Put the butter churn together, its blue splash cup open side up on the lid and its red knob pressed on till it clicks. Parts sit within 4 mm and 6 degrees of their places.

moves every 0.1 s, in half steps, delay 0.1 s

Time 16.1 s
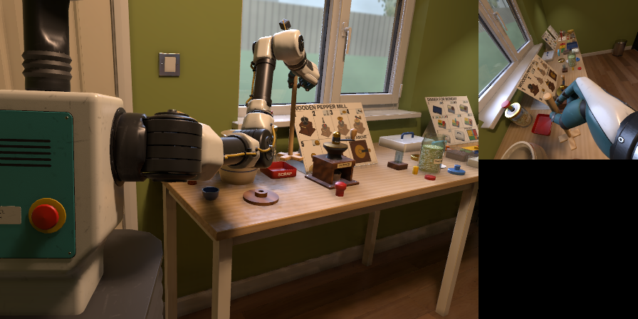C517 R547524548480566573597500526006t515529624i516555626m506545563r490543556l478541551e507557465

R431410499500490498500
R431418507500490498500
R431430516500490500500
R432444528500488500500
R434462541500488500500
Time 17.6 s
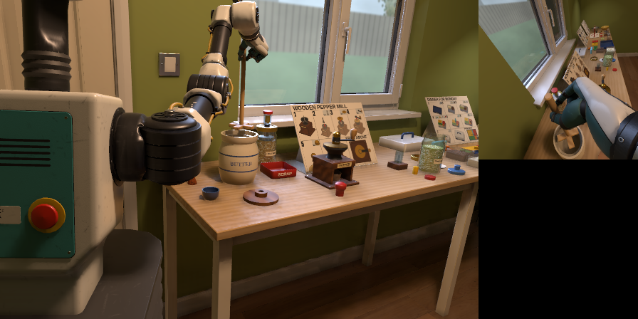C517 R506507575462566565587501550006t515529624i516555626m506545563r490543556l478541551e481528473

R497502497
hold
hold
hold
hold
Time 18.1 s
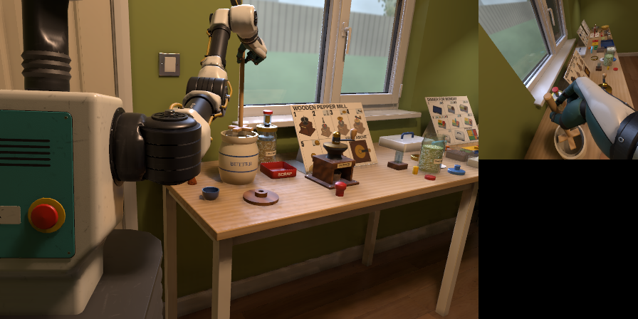C517 R506509576462566565587501550006t515529624i516555626m506545563r490543556l478541551e480529473

hold
R497498495
hold
hold
hold
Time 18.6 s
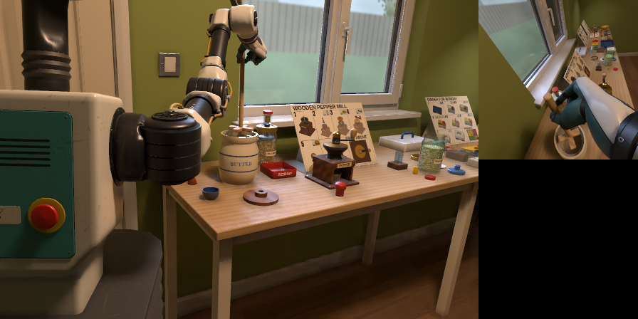C517 R506509576462566565587501550006t515529624i516555626m506545563r490543556l478541551e480530473

R497498495
R497502495
R495508495
R495512495
R495518497
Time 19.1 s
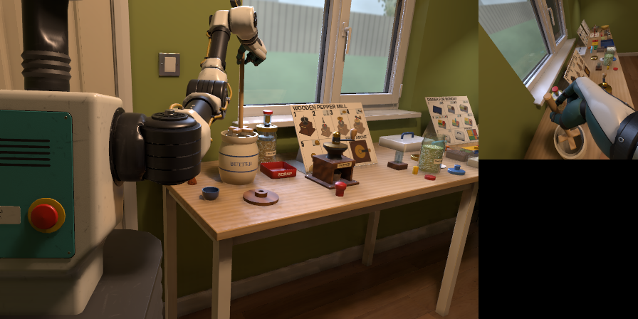C517 R505510575462566565587501550006t515529624i516555626m506545563r490543556l478541551e480531474

R495522497
R497520497
R497518495
R499512496
R497508497
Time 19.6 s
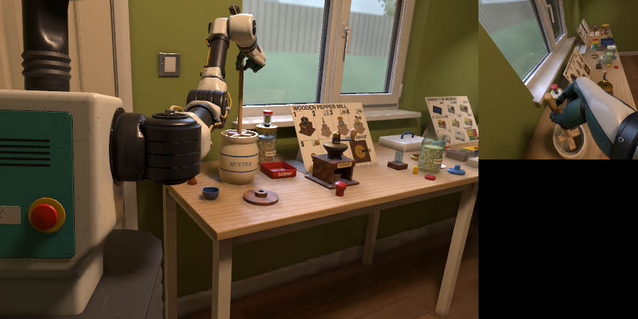C517 R505515575462566565587500550006t515529624i516555626m506545563r490543556l478541551e480538474

R498500498
R497498497
hold
hold
R497504497
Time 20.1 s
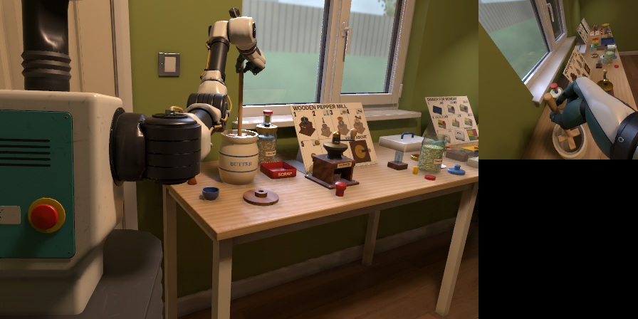C517 R505517575462566565587501550006t515529624i516555626m506545563r490543556l478541551e480539474

R497514495
R497532495
R499546496
R498566498
R498578498
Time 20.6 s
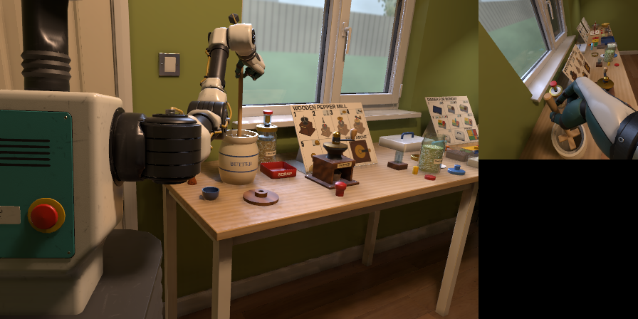C517 R505523575462566565587500550006t515529624i516555626m506545563r490543556l478541551e481545474

R498590498
R498594498
R498586498
R497574497
R497556497
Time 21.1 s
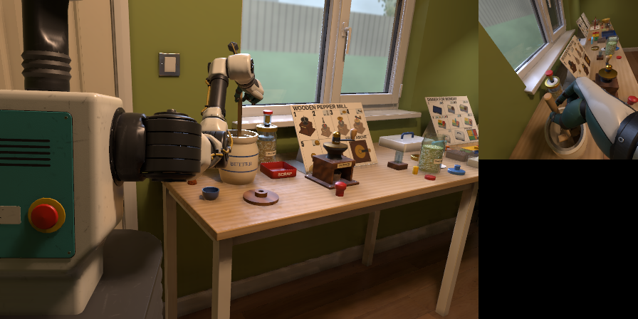C517 R505544575462566565587500550006t515529624i516555626m506545563r490543556l478541551e482564471

R497542497
R498524498
R498512498
hold
hold
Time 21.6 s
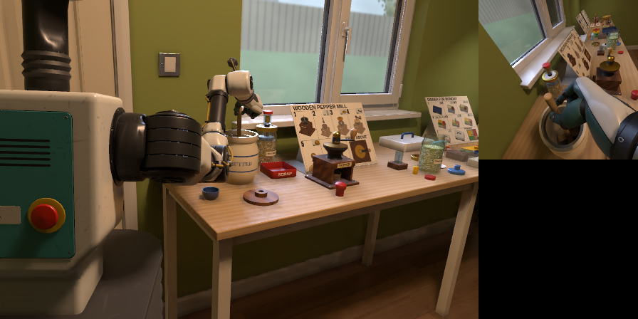C517 R505555575462566565587501550006t515529624i516555626m506545563r490543556l478541551e483571468

hold
Rt501505499i501495499
Rt499500500i500499500
Rt500498500i500502500
Rt500496500i499504499
Rt501491500i499515499m500500502r500499502l500499501
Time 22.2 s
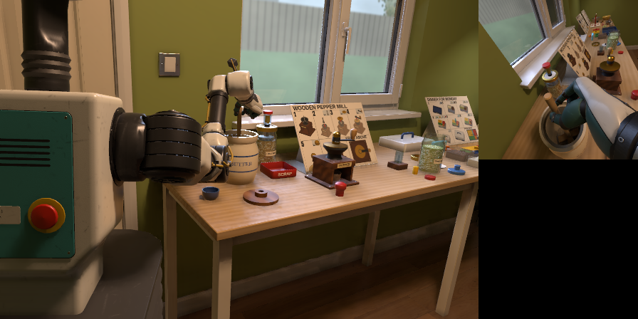C517 R505555575462566565587500550008t514527625i516556626m506545562r490543556l478541551e483571468

Rt501493500i499513499m500497504r500496503l500498505
Rt500499500i499508500m500500505r500499505
Rt500504500i500501500m500498506r500499503
Rt500505500m500500503r500501505l501500502
Rm500498504l501500502
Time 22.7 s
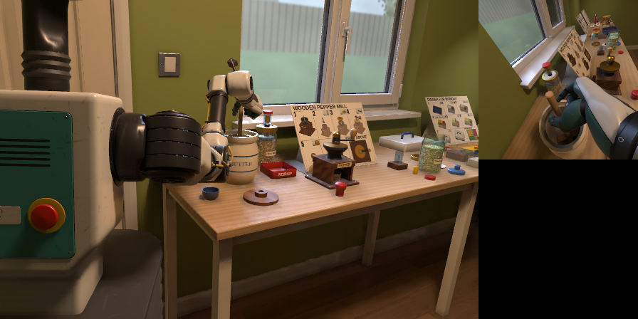C517 R505555575462566565587501550019t515522625i515569626m506543568r490541560l478539555e483571468

Rm500500502
Rm500500502r500500502l500500502
Rm500501502l500500502
R499494496t500494500i500506500
R503482486t500483500i500516500m500501502r500499501
R510468474
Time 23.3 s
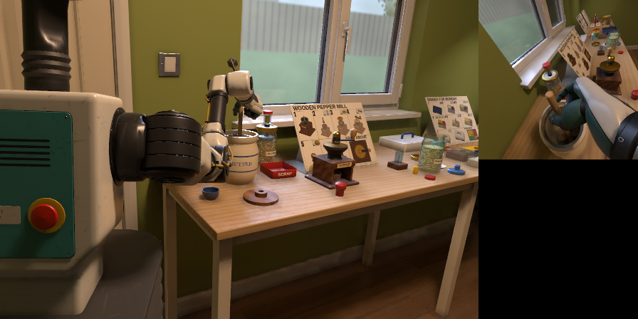C517 R505555575462566565587501550017t515524625i515570625m506543572r490541565l478539559e483571468

R520454455m500501501
R527454440i500503500
R530480429498502498500
R527518424497506497500
R523556425495508497500
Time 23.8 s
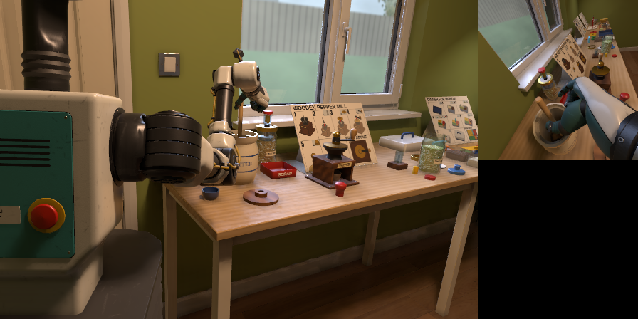C517 R510547565463566566587500549041t515508625i515585626m506544574r490540566l478539559e488573466

R521578425494510499500
R517590424492508498500
R517594422493508496500
R517594422495508497500
R520594420495510497500
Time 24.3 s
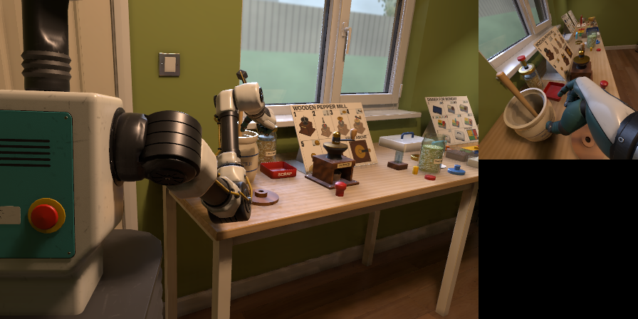C517 R516565547469569565590500543041t515508625i515585626m506544574r490540566l478539559e497593452

R520590418494510499500
R520586418493510496500
R516584428495508497500
R513582439495508497500
R509568461
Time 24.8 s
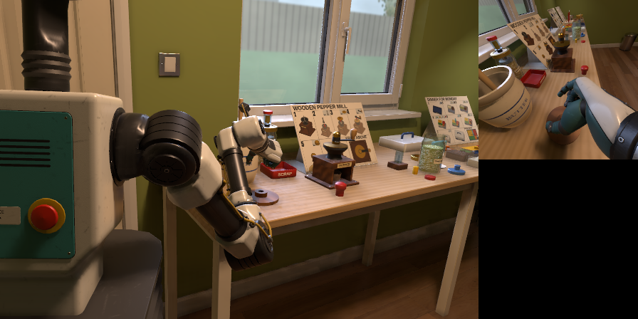C517 R521588528476573564594500535041t515508625i515585626m506544574r490540566l478539559e508607427

R502552480
R499528494
hold
hold
hold
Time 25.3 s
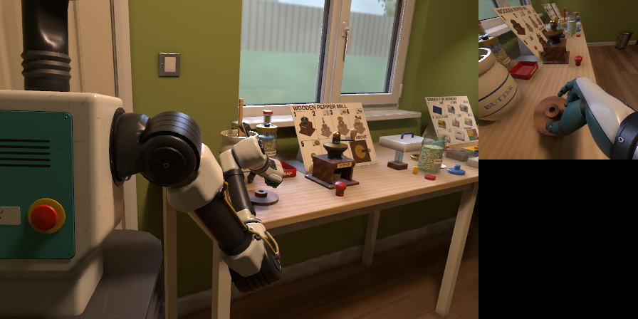C517 R522600523478574563594500533041t515508625i515585626m506544574r490540566l478539559e511610417

hold
hold
R498496502
hold
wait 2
R501506506
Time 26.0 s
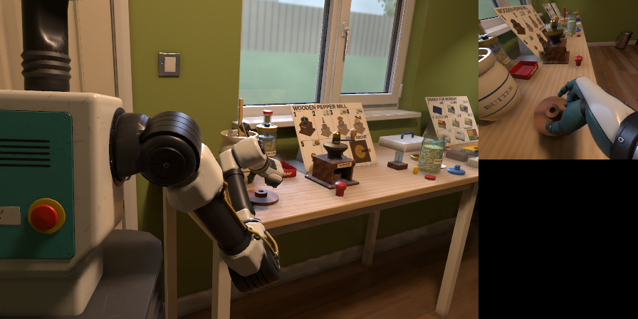C517 R522600523478574563594500533041t515508625i515585626m506544574r490540566l478539559e510610417

R503518513
R506532520
R504536521
R502536517
R499534512
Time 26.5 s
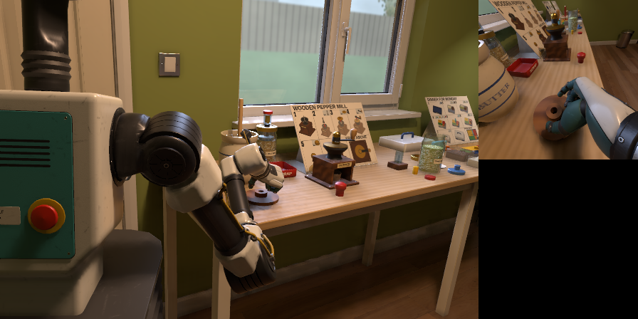C517 R523606527478574563594500534041t515508625i515585626m506544574r490540566l478539559e508611418

R499532506500500500500
R497526503
R498514500
hold
hold
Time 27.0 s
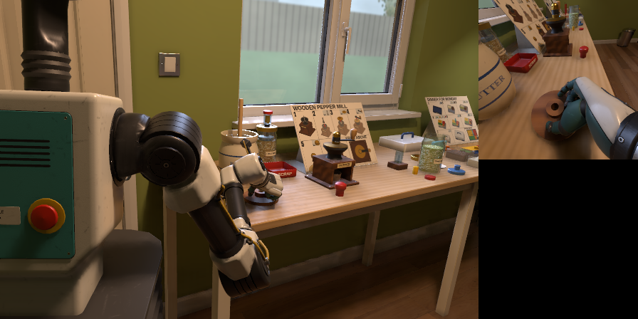C517 R523613529478574563594500534041t515508625i515585626m506544574r490540566l478539559e505613417

hold
Rt500505500i500496500
hold
Ri500496500
Rt499504500i500495500
Ri500495500
Rt500503500i500495500
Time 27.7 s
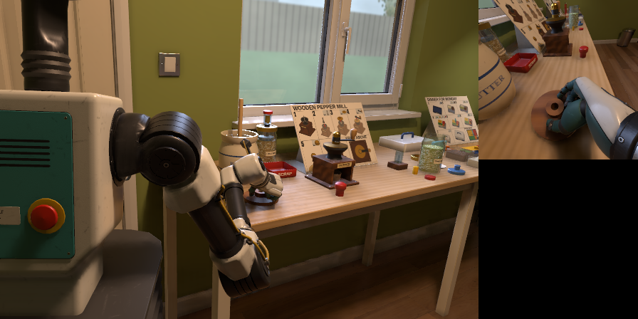C517 R523613529478574563594500533034t516513625i515580626m506544574r490540566l478539559e505613417

Rt500504500i500495500
Rt500504500i500494500
Rt500504500i500494500
Rt499505500i500499500
Rt499501500i500497500
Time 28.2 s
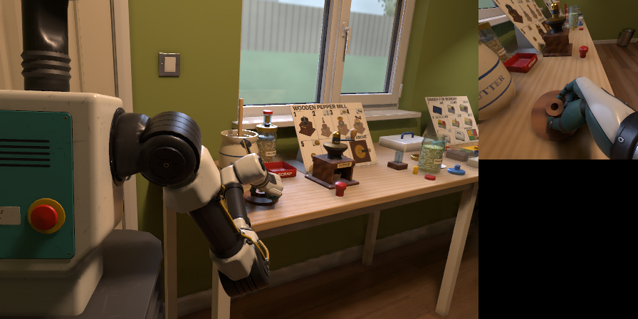C517 R524613529478574563594500533026t516518625i515573626m506544574r490540566l478539559e505613417

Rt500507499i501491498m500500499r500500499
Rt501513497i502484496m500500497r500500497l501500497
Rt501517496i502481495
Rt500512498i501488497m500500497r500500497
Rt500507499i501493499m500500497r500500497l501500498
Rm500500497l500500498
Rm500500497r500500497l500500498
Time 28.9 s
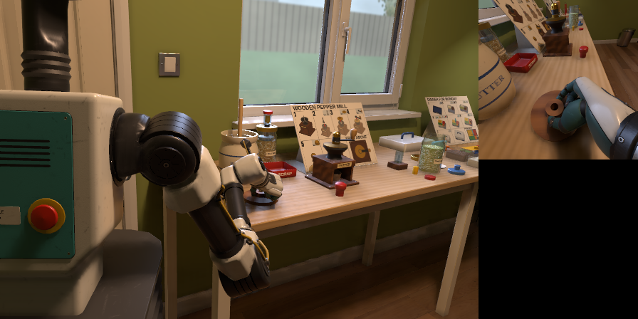C517 R523613529478574563594500533024t516519624i515571625m507544570r490540562l479539556e505613417

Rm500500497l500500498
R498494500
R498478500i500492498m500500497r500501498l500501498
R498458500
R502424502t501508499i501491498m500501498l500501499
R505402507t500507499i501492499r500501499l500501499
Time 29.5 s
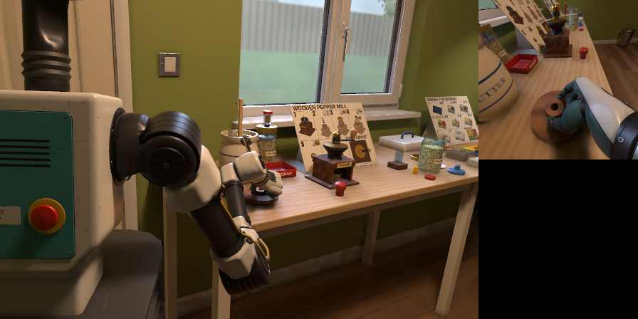C517 R523610529478574563594500533024t515519624i515571625m507544564r490541558l479540552e506612418

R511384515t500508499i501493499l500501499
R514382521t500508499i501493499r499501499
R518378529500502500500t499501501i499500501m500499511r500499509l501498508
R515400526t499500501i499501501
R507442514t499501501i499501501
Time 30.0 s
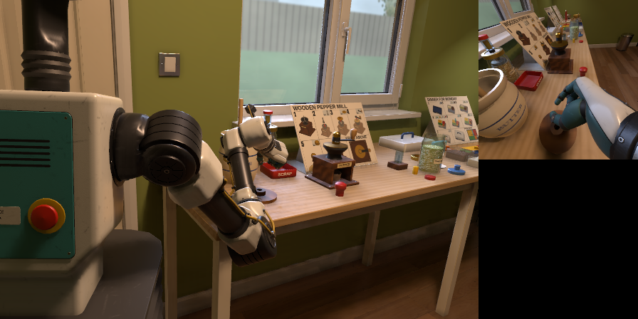C517 R526585533478574563594500533008t516530623i516560624m507544566r490541559l479540553e509602433

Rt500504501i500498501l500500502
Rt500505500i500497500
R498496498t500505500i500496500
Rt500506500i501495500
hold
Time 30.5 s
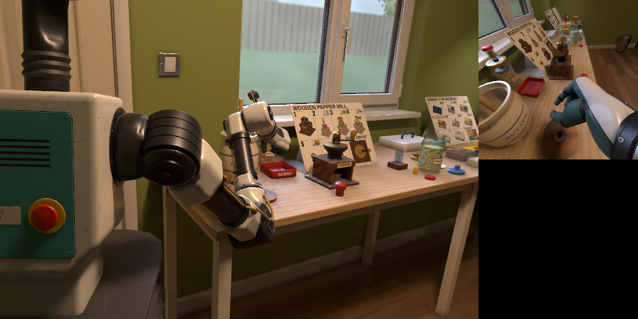C517 R528578535478574563595500533004t515533624i516559625m507544574r490540566l479539559e509599438

Rt500505500i501495500
Rt500505500i500495500
R497500497t500489500i499511500
R495510495t500475500i499525500
R493520494t500471499i499530499
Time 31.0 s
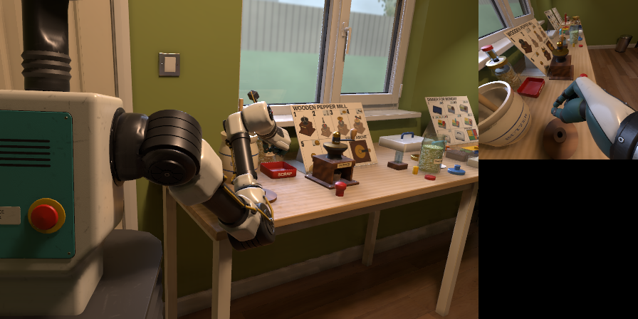C517 R528578535478574563595500533000t515538625i516555626m507544574r490540566l479539560e509599438

R493524492t500480499
R492524492
R492524492
R491524494
R493526494
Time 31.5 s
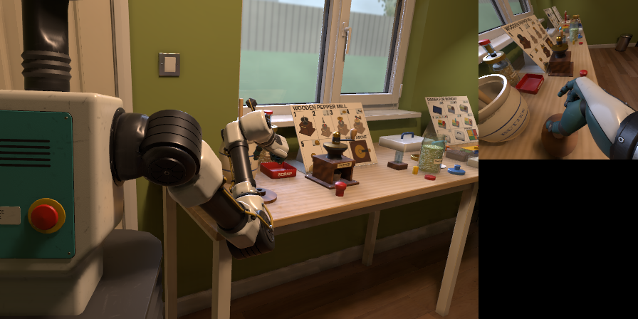C517 R526584534478574563595500533041t515509624i515585625m507544574r490540566l479539560e508602434

R493524494
R493526492
R492524492
R492526492500498500500
R493524494
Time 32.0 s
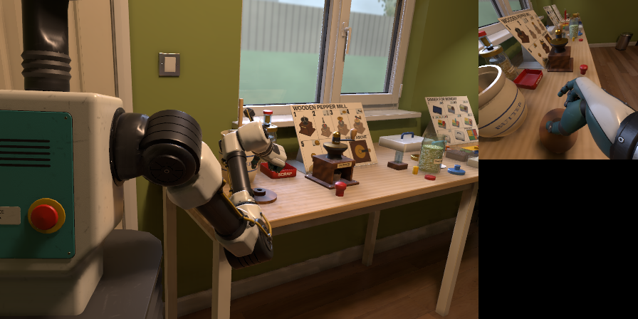C517 R525591533478574563595500533041t515508624i515585625m507544574r490540566l479539560e507606430

R493526494
R493524494
R492524492
R493526494
R493526494
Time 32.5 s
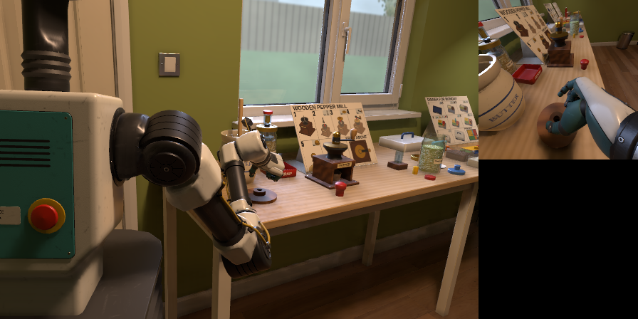C517 R524598532478574563594500533041t515508624i515585625m507544574r490540566l479539560e506608426

R495526497
R495524497
R497524497
R497524497
R496524499
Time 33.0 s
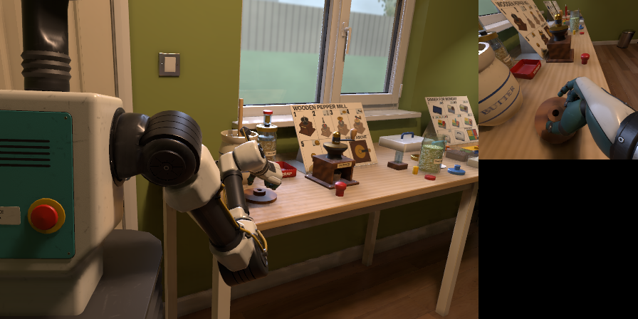C517 R523605531478574563594500533041t515508624i515585625m507544574r490540566l479539560e504611423

R496522501
R498522502
R498522500
R498518500
hold
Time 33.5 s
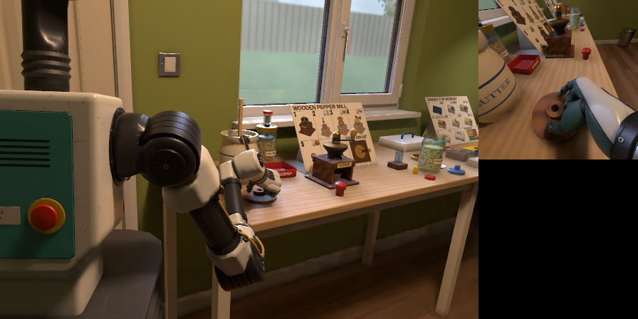C517 R522612532478574563594500533041t515508624i515585625m507544574r490540566l479539560e503613421

hold
hold
Rt500506500i500494500
hold
Rt500506500i500494500
Rt500504500i500495500
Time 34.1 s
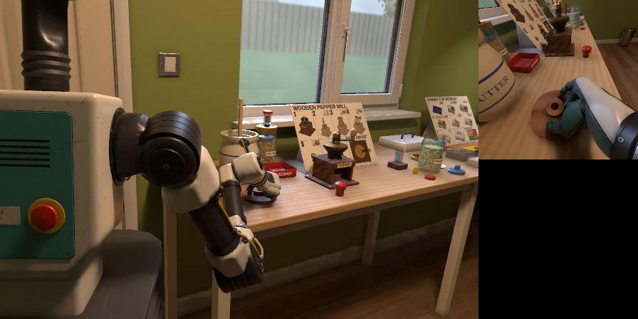C517 R522613532478574563594500533035t515512624i515581625m507544574r490540566l479539560e502613420

Ri500495500
Rt500503500i500495500
Rt500504500i500496500
Rt500504500i500496500
Rt500504500i500496500
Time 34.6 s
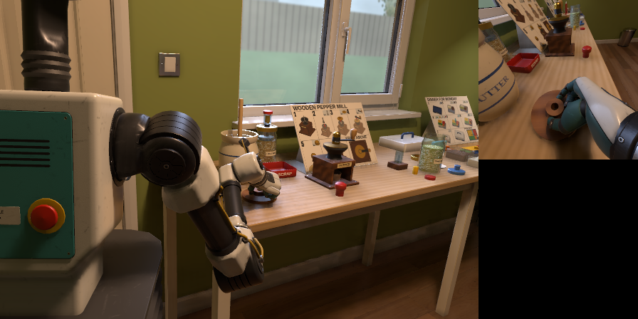C517 R522613532478574563594500533027t515517624i515574625m507544574r490540566l479539560e502613420

Rt499501500i500499500
Rt500508499i501493499m500500498r500500499l500500499
Rt501514498i502486497m500500497r500500497l500500497
Rt501517497i502483496m500500497l501500497
Rt501518497i502482496m500500497r500500497
Rt501518496m500500497r500500497l501501498
Rm500500497l500500498
Rm500500497r500500497l500500498
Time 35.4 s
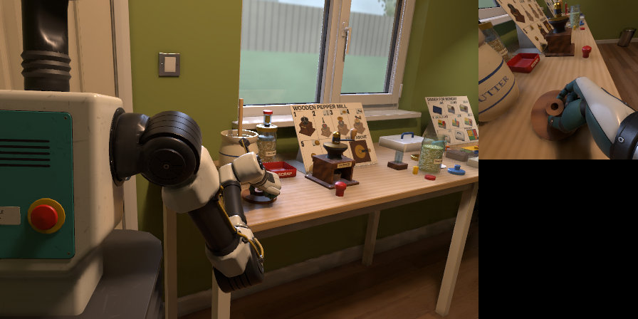C517 R522613532478574563594500533022t516520624i515571625m507544569r491540561l479540555e502613420

Rm500500497l500500498
R498480498m500500497r500500497l500501498
R498460498
R498426500m500500497r499501498l500501498
R498402500
R498382500
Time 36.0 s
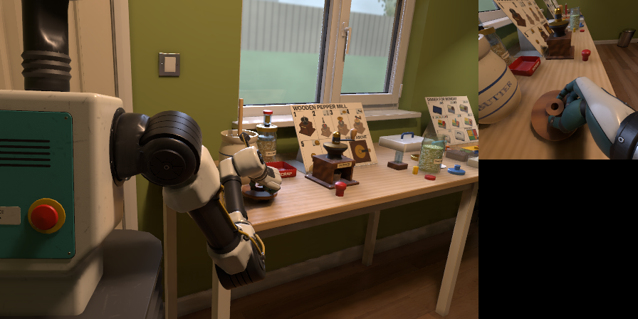C517 R522607532477574563594500533022t515521624i515572625m507544564r490541558l479540552e503611423

R498372498m500501499r500501499l500501499
R497370497
R496370499
R498370500r500502499
R498372500
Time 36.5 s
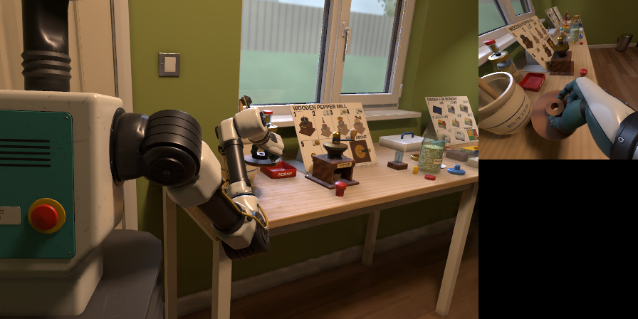C517 R522578532478574563594500533023t515521624i515572625m507545562r490542556l478542551e506602437

R495374503
R492380508
R487388522
R484400533500498500500
R477416548500494500500
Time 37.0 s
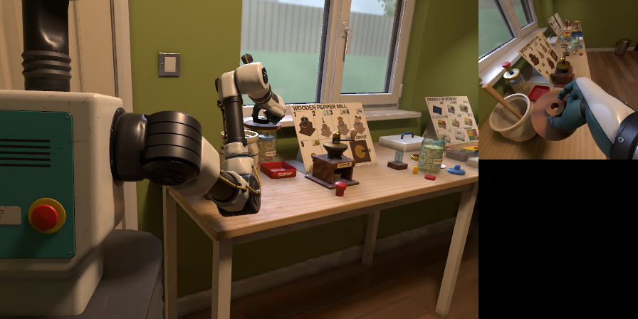C517 R521550534477574563594500533023t515521624i515572625m507545562r490543556l478542551e500584457

R473428560502490500500
R467440577502488498500
R462450588502488498500
R457458601502488498500
R454464607502486500500
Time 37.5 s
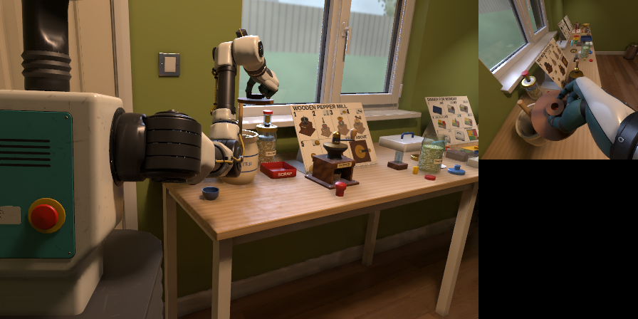C517 R515534550473574561591500541023t515521624i515572625m507545562r490543556l478542551e489565469

R455474603502486500500
R459482591502488500500
R472500563
R485514531
R496518509
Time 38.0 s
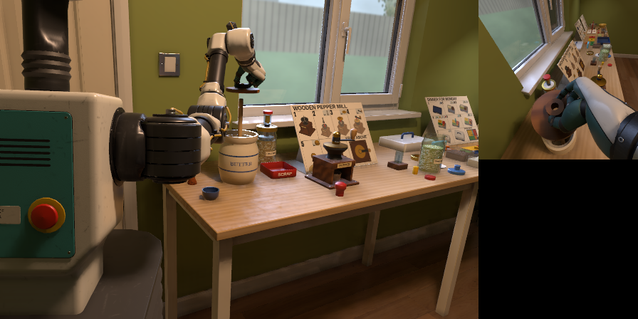C517 R505529573466574558587501550023t515521624i515572625m507545562r490543556l478542551e480546474

hold
Rt503517496
hold
hold
hold
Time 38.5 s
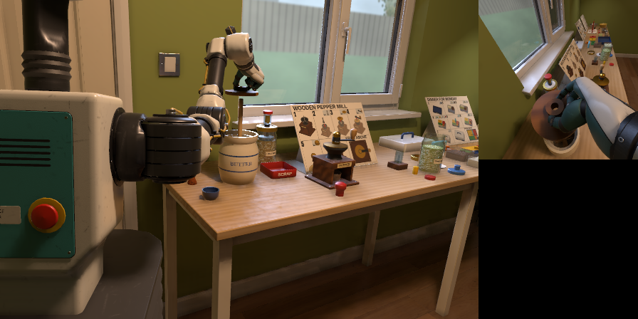C517 R505532575466574558587500550023t516521624i515572625m507545562r490543556l478542551e480547474

hold
R497498495
hold
hold
hold
R497500495502500498500
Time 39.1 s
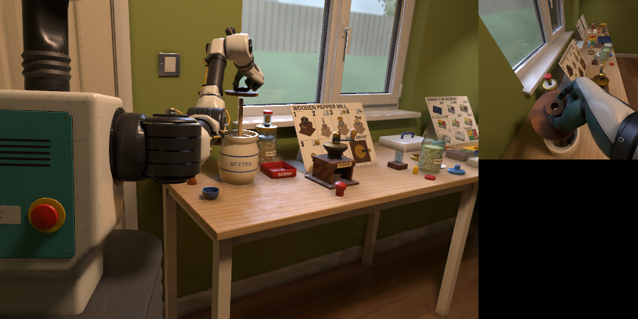C517 R505532575466574558587500550023t516521624i515572625m507545562r490543556l478542551e480548474

R497506495503500497500
R497514497t500517496
R497514497
R497514497
R498516498
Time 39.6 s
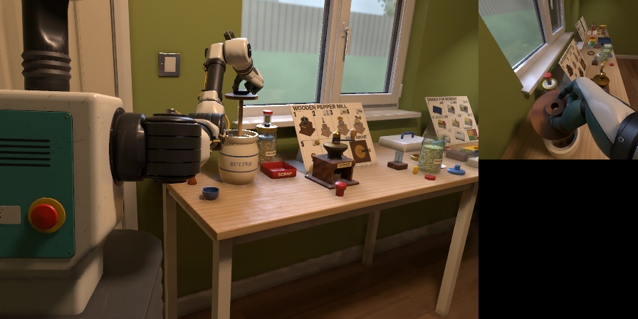C517 R505536575468574559587498550023t515521624i515572625m507545562r490543556l478542551e480551474

R498526498
R498540498
R497556497
R497572497
R497580497
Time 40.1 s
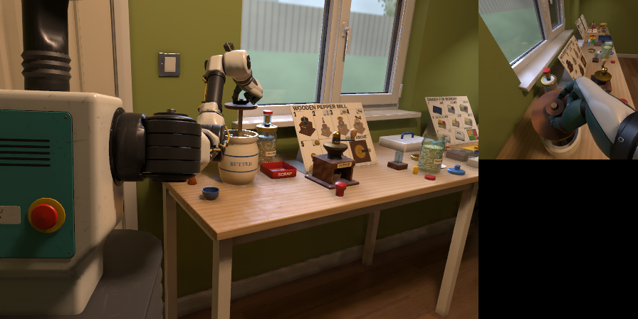C517 R505546575468574559587498550023t515521624i515572625m507545562r490543556l478542551e480558472

R497580497
R497572497
R497562497
R497546497t503517496
R497532497
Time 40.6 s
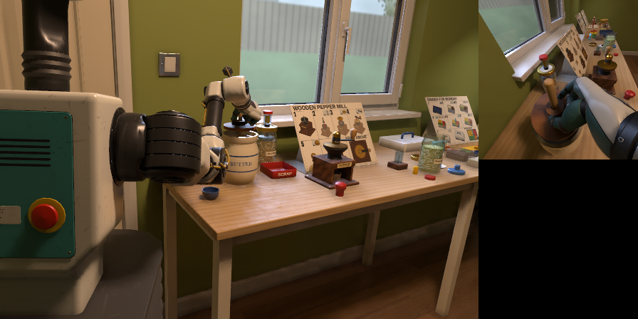C517 R504564575468574559587498550023t515521624i515572625m507545562r490543556l478542551e481572468

R498522498
R498520498
R498520498
R498516498
R497510495
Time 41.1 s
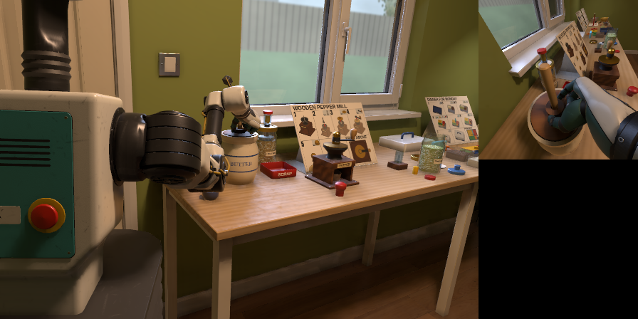C517 R504571575467574559587498550023t516521624i515572625m507545562r490543556l478542551e481577466

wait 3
R498496498t500512498i501486497
Rt500504499i500495499
Rt500499500i500501500
Rt500497500i500503500
Rt500495500i500505500
Rt500492500i501509500m500499505r500498504l500498504
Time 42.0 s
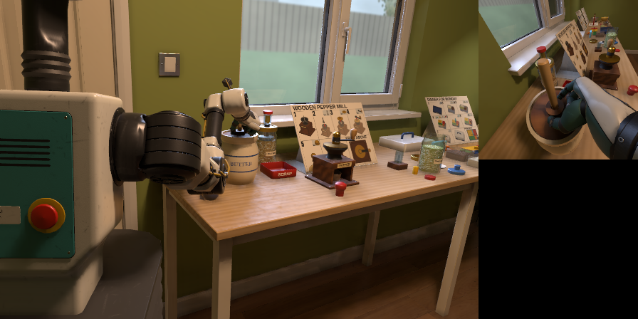C517 R504572575467574559587498550027t516518624i515574626m507545562r490543556l478542551e481578466

Rt499494500i500507500m500498507r500499503l500499503
Ri500503500m500499508r500498507l501498506
Rt499498500m500500506r500499504
Rm500500505r500500504l500500503
Rr500500502l500500502
